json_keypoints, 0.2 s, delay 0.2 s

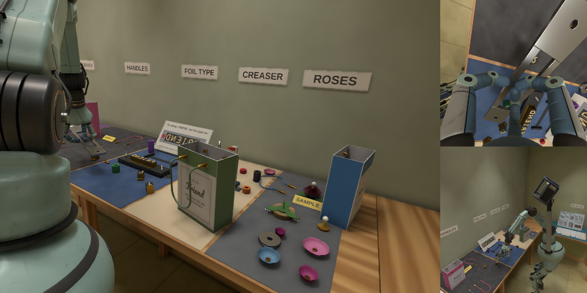R 316 480 106, 14 20 -97, 98 -19 10, 7, tips 0 -16 132, 6 7 129, -7 7 130. Base. Camera -151 -429 396, 82 49 -31, 53 -85 5
{"arm": {"points": [299.7, 456.5, 223.0, 302.8, 482.6, 105.1, 329.2, 477.4, 107.8], "thumb": [0.0, -15.8, 131.7], "index": [5.9, 7.1, 129.2], "middle": [-6.5, 7.0, 129.6]}, "base": [0.0, 0.0, 0.000]}

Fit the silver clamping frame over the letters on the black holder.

{"arm": {"points": [367.0, 392.8, 227.2, 378.4, 415.4, 109.4, 398.0, 412.8, 112.5], "thumb": [0.0, -2.9, 122.8], "index": [-3.0, -2.1, 119.4], "middle": [3.3, -2.2, 118.8]}, "base": [0.1, -0.1, 0.000]}
